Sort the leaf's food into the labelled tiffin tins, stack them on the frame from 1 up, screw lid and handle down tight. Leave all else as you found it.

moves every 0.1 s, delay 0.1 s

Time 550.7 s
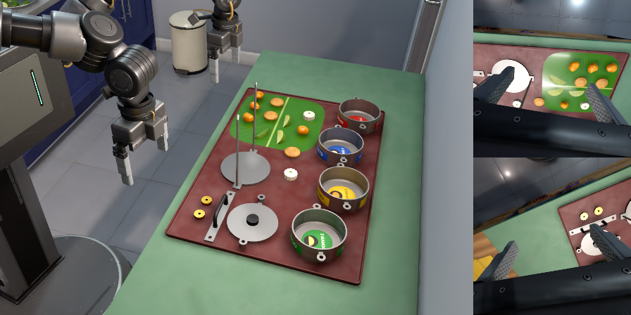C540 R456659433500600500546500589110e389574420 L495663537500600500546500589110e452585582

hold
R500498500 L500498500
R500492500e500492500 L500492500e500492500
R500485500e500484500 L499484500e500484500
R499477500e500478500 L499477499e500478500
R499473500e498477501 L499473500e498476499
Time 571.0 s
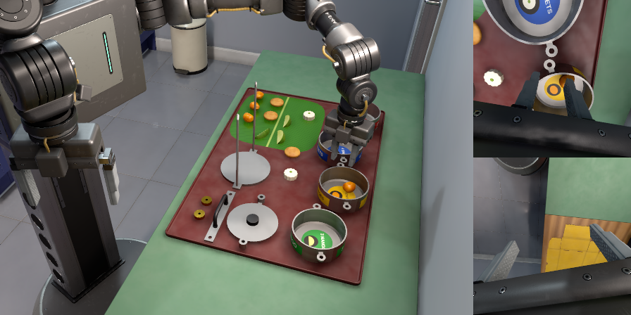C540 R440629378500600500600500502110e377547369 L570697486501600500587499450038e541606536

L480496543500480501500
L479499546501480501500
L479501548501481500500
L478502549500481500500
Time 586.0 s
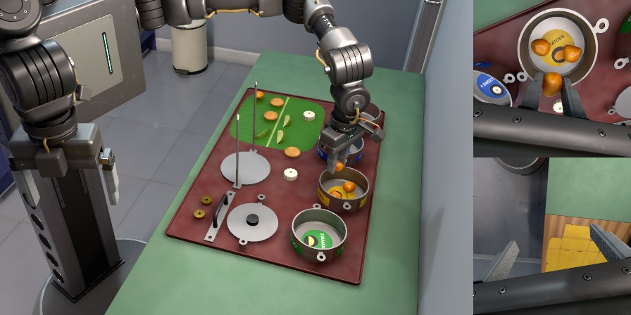C540 R440629378500600500600500502110e378546369 L565696474500600500423500436028e541606525

hold
hold
L500507499
L500515499500501500500
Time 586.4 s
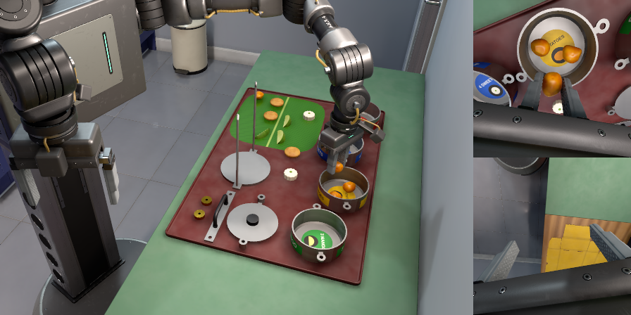C540 R440629378500600500600500502110e378546369 L565697474500600499424500436028e541607526

L500525500
L500529500
L500528500
L500523500
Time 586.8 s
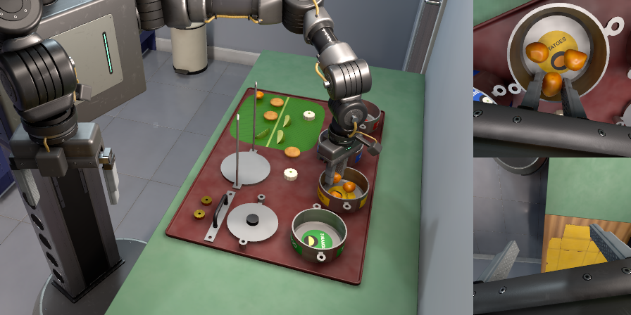C540 R440629378500600500600500502110e378546369 L565708473500600500423500436028e541613524

L500516500
L500510500500500499508
hold
hold
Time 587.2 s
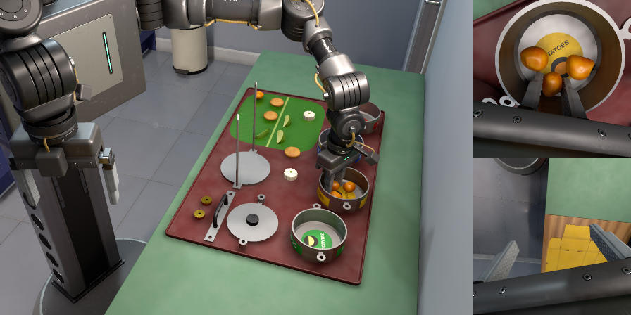C540 R440629378500600500600500502110e378546369 L566713473501600500423501436036e541616523

hold
hold
hold
L500490500
L500478501
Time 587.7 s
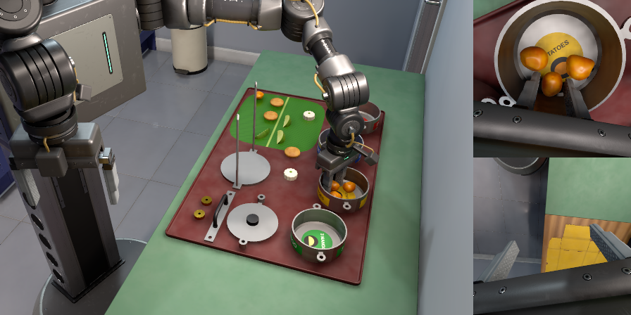C540 R440629378500600500600500502110e378546369 L566712473501600500423501436036e541615523

L501466506500501500500
L503460514500502500509e500472517
L508463528500502501500
L512471542500502501500
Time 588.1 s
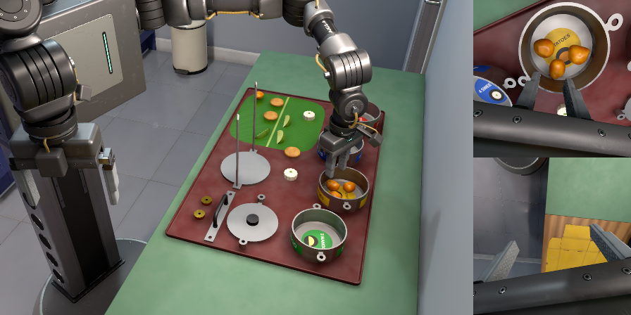C540 R440629378500600500600500502110e378546369 L567697479501600500422500438045e541605530

L515483551500503501500
L516489555500503500500
L516494557501503500500
L515497556501502500500
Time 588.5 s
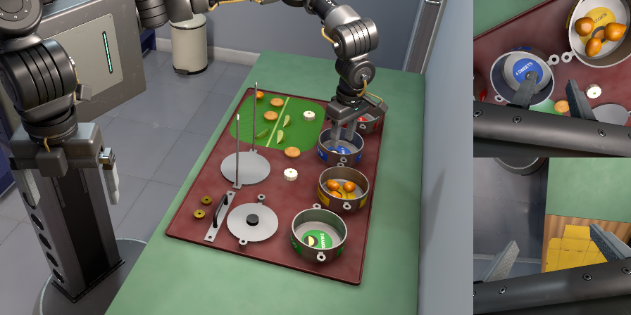C540 R440629379500600500600500502110e378546369 L573692501500600500419500441045e540603548

L516500556501502500500
L516502555500502500500
L516503556500502500500
L514504556500502500500e491500528
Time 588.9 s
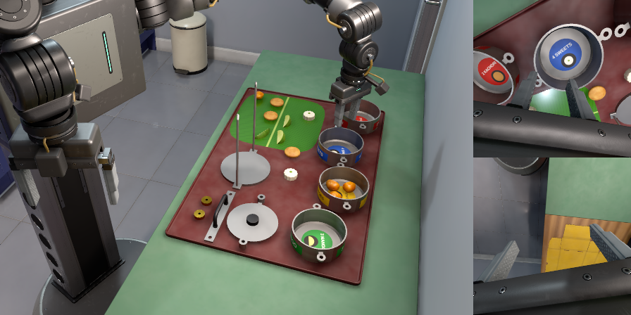C540 R440629378500600500600500502110e378546369 L580692524500600500418500443045e537604562

L512505557500503500500e490502528
L509504557e490505527
L504505558501502500500e488506529
L500505557501503500500
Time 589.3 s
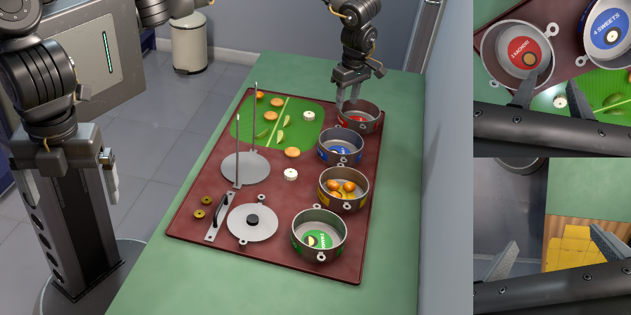C540 R440629378500600500600500502110e378546369 L584694547500600500416500446045e533605574

L492506556500503500500
L483505554500503500500
L471505549500503500500
L464504540501503500500
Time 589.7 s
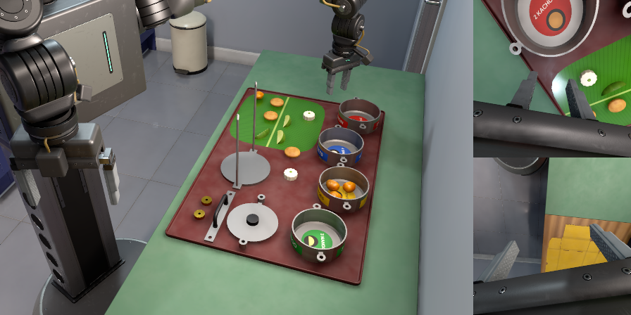C540 R440629378500600500600500502110e378546369 L577696569499600500413499450045e524609590

L468503525501503500500
L475502513
L480501506500501500500
L481502505
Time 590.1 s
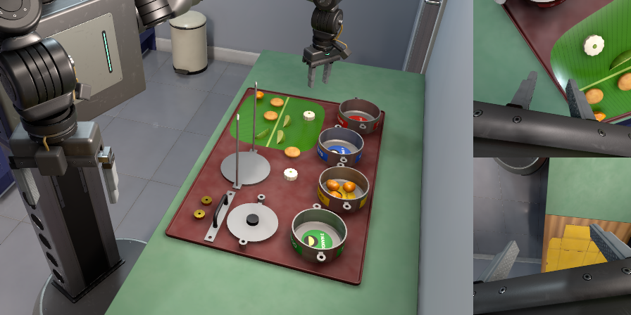C540 R440629378500600500600500502110e378546369 L566697577500600500412500453045e514615602

L481502505500501500500e486508514
Re500500499 L476501506e483501515
Re500502499 L462501507500501500500e473497522
L446502508500502501500e461493529
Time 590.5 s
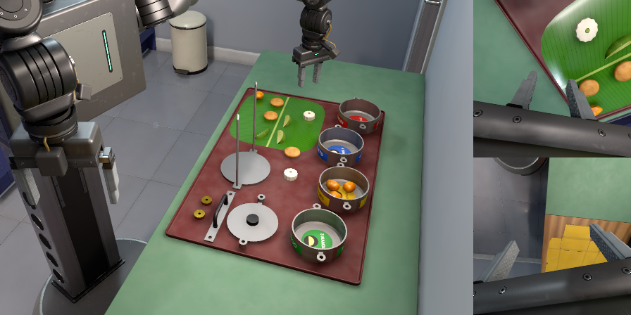C540 R440629379500600500600500502110e378546368 L557699579500600500411500454045e507617608

Re500501499 L436501509500503500500e455486531
Re500501499 L437502508e457480526
L443506507500502500500e464478518
L450508505500502501500e470478514
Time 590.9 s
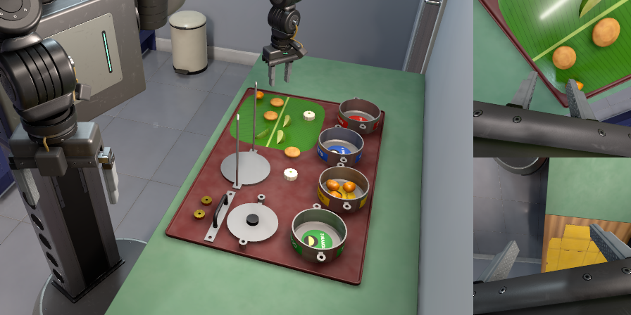C540 R440629379500600500600500502110e378547368 L532700582501600501410501457045e490610619

L462510503499502501500e477488509
L477509502e485495506
L489506502
L496502500
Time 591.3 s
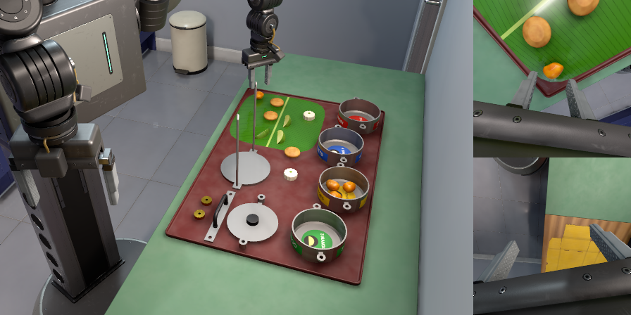C540 R440629378500600500600500502110e378547368 L521703584500600500409500458045e483607621

hold
hold
L501500500500507500497
L501501500500515500500
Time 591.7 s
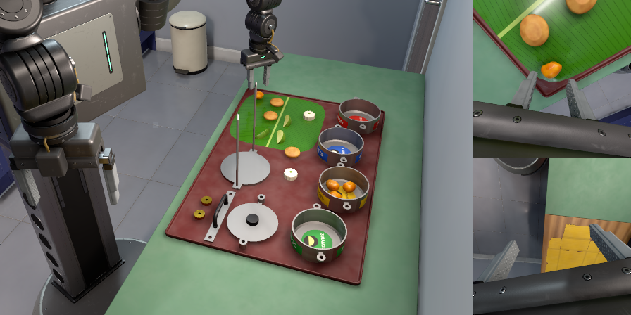C540 R440629378500600500600500502110e378547368 L521703583500600500408500461045e483607621

L501503499500522500500
L501503498500526500497
L501504499500527500500
L501504499500526500500
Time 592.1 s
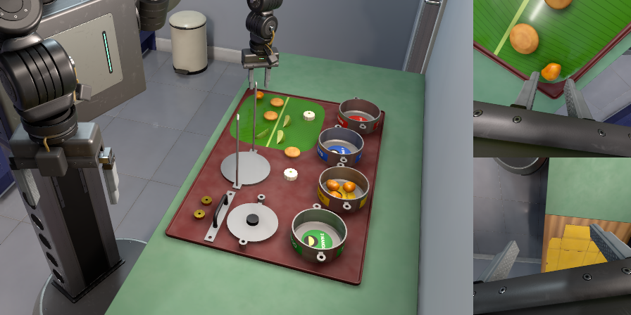C540 R440629378500600500600500502110e378547368 L521705583500600500400500494039e484606621

L501504499500523500500e503502499
L501505499500518500500e503504499
L500510500500511500500e503506499
L500516500500506500497e507504497
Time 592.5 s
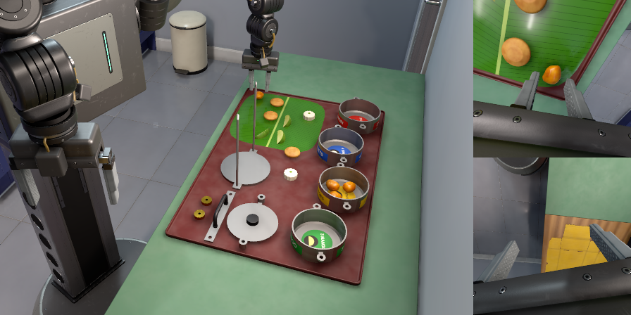C540 R440629378500600500600500502110e378547368 L522707583500600500402500521039e486607620

L500519500500502500496e509504496
L500518500e509504496
L500511500500500500497e503504499
Le502502499
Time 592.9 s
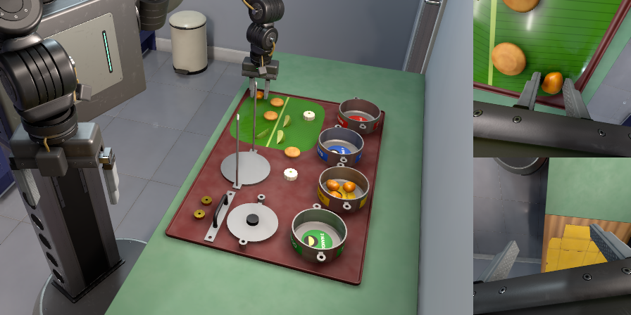C540 R440629378500600500600500502110e378547368 L522714583499600500403499523032e489609619

L499500500500500500497
hold
L500500500
hold
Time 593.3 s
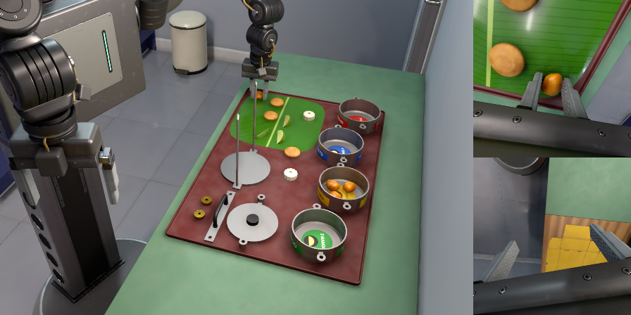C540 R440629378500600500600500502110e378546368 L522714583499600500403499523030e489609619

L500500500500500500497
L500500500500500500496
L500500500500500500509
L500500500500500500509
L500498500
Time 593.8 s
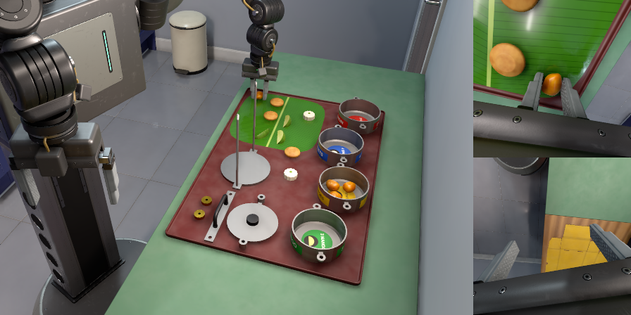C540 R440629378500600500600500502110e378546368 L522714583499600500403499523029e489609619

L500490500
L500481498500499500500
L503478492500497500500
L507479482500494500500
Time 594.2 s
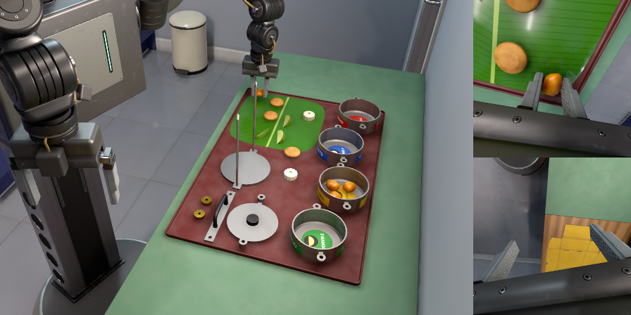C540 R440629379500600500600500502110e378546368 L522709582499600500402499522029e487608620

L514483468500492500500
L520486455500489500500
L524489448500489500500
L524491448501489500500
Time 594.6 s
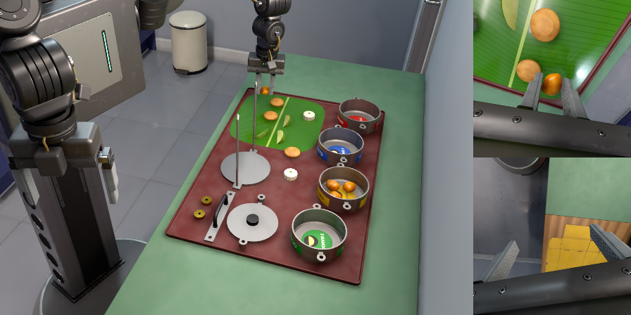C540 R440629379500600500600500502110e378546368 L528702568500600500400500509029e500611613

L524492447500488500500
L523493447500488500500
Re500501500 L523494446500489500500e541511458
Re500502500 L524494447500489499500e540503454
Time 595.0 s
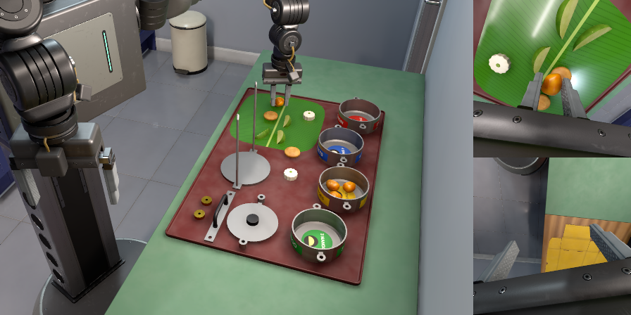C540 R440629379500600500600500502110e378546368 L538699546499600500400499493029e518617597

Re499499503 L525493447500489499500e536495453
L523494447500489500500e534491451
L523495446500490500500e530485448
L523496447500490499500e526479447
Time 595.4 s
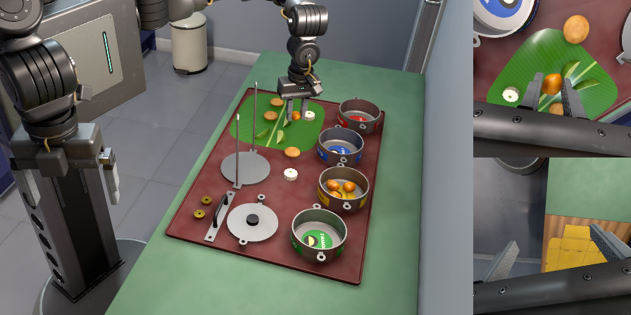C540 R440629378500600500600500502110e378546369 L548697524499600500403499477029e532614576

L523496447500489499500e521476446
L523496447500489499500e517476444
L524495448500489500500e513484445
L524494446499489500500e511492443
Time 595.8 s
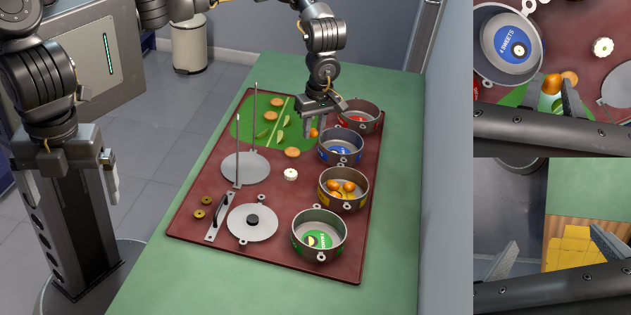C540 R440629378500600500600500502110e377546369 L557695502500600500407500463029e540605553

L524498447500489500500e507493440
L524498447500489499500e503494439
L524498447500489499500e499500439
L522498447499489499500e496505439
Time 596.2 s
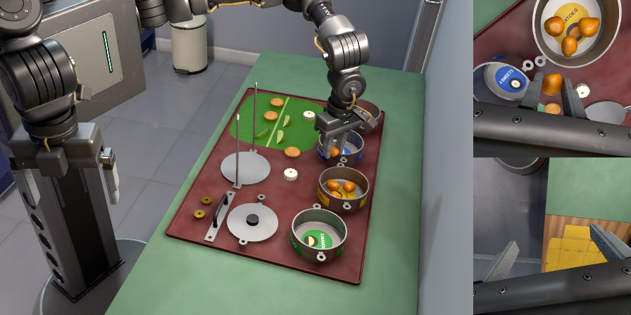C540 R440629378500600500600500502110e378546369 L568694481500600500414500448029e541603528

L520502453499490499500e492507440
L517504463500491499500e491510451
L510507478500494500500
L505507490500497500500
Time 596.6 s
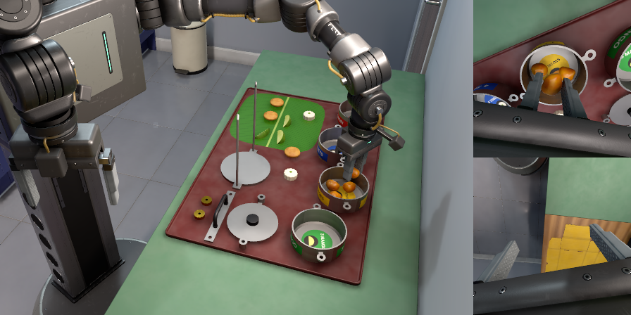C540 R440629378500600500600500502110e378546369 L575695463500600500422500437029e538607507

L502505498
hold
hold
L499500500
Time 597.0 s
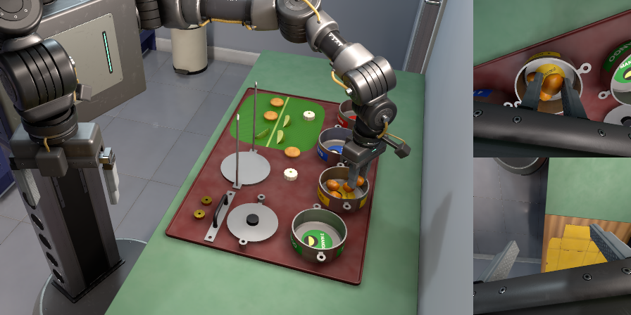C540 R440629379500600500600500502110e378546369 L576697461500600500423500436029e537608505

hold
L500504500
L499511501
L499519500
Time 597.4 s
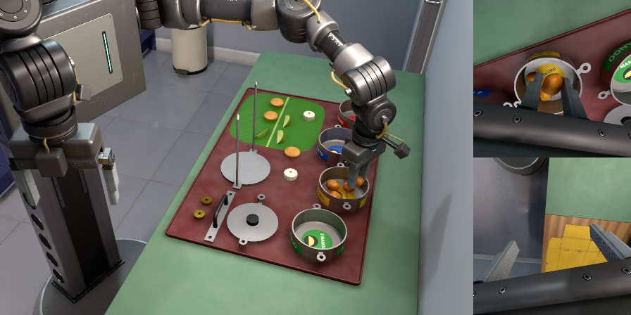C540 R440629378500600500600500502110e378546369 L576698461500600500423500436029e537609505

L499527500
L499529500
L499527500
L500519500
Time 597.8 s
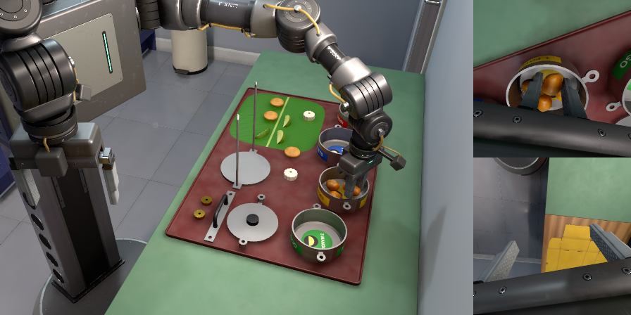C540 R440629378500600500600500502110e378546369 L575708461500600500423500436029e537617504

L500512500
L500506500499500500510
L500503500500500500508
hold
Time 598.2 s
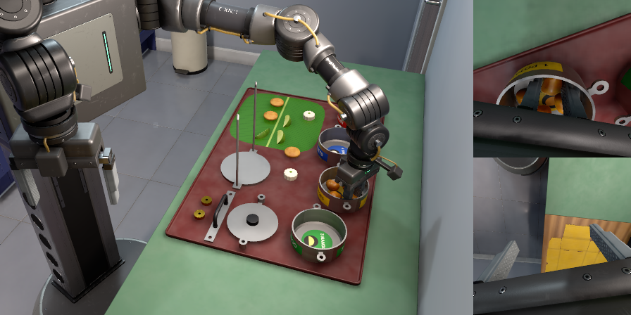C540 R440629378500600500600500502110e378546369 L575713461500600500423500436029e537619503

L500500500500500500500
hold
hold
L500490500
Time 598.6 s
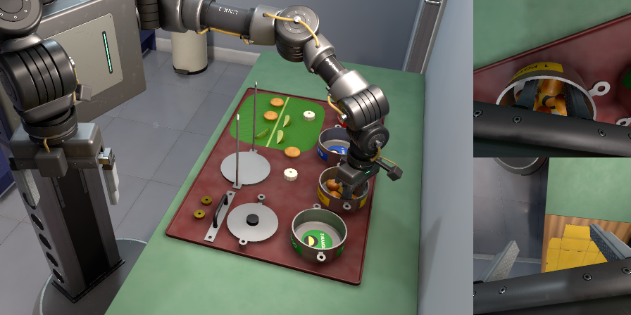C540 R440629378500600500600500502110e378546369 L576713461500600500423500436037e537619503

L500479501
L498468504500498500500
L493465510500497500518
L485468522500495500500
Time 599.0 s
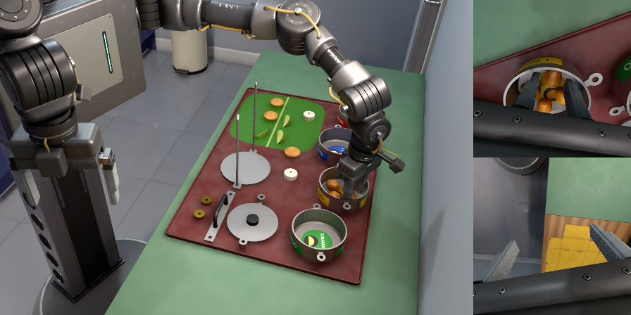C540 R440629378500600500600500502110e378546369 L575704462500600500424500435037e538611508

L477476535500494501500
L472486543500494501500e507485559
L470492546500494500500e503485558
L468498548501494501500e500490555
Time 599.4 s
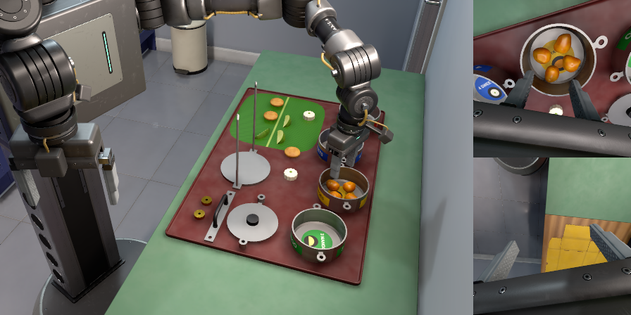C540 R440629379500600500600500502110e378546369 L566695476501600499430500429055e541604531

L467501547500494501500e497495554
L467505547500494501500
L468506547500494501500
L469510546501494501500
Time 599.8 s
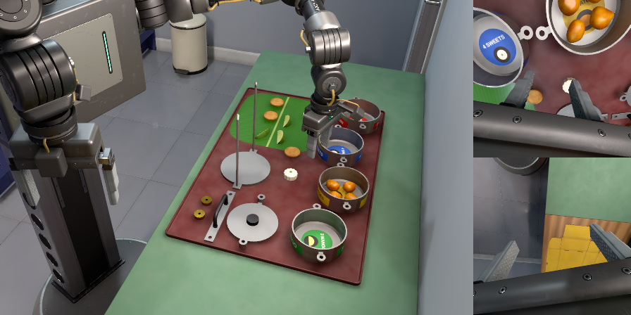C540 R440629378500600500600500502110e378546369 L553696495500600499436500423055e539604553

L473514541501494501500
L480517528500496501500
L488517516500497500500
L495511506
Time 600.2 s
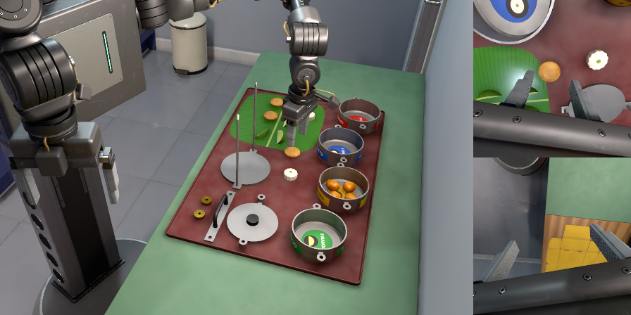C540 R440629379500600500600500502110e378546369 L543702510500600499441499419055e536609565

hold
hold
hold
L500505499
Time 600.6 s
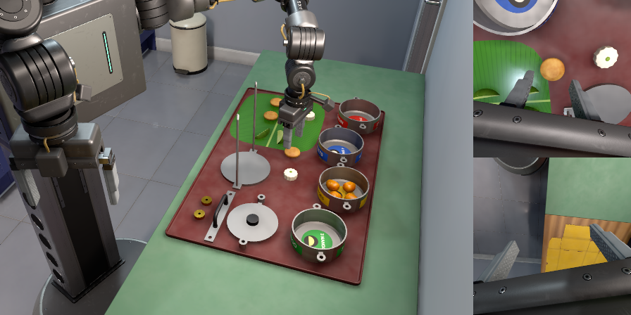C540 R440629378500600500600500502110e378546369 L542703511500600500442500418055e536609565

L501512499500500501500
L501519499
L501521499500500500497e503506494
L500519499500500500496
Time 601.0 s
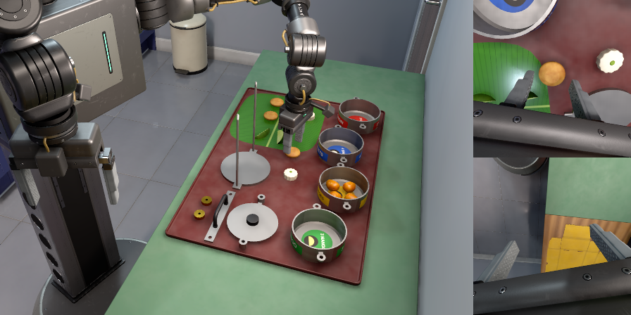C540 R440629378500600500600500502110e378546368 L543710510499600500442500418055e537612563

L499514500
L499508501500500500497
L500502500
L500500500500500500497
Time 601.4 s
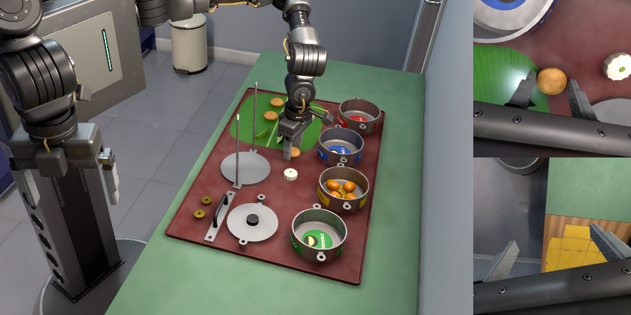C540 R440629378500600500600500502110e378545368 L543714510499600500442500418048e538614562

L500500500
L500500500500500500497
hold
hold
Re499503503 L500489500
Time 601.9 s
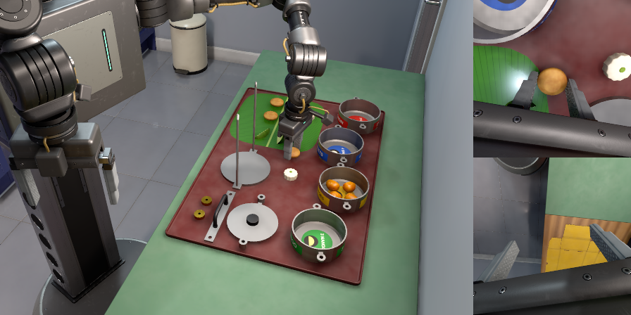C540 R440629378500600500600500502110e378545368 L543714510499600500442500418043e538614562

L501478500500499500500
L506464504500497499500
L514456509500495499500
L526460518500490500500
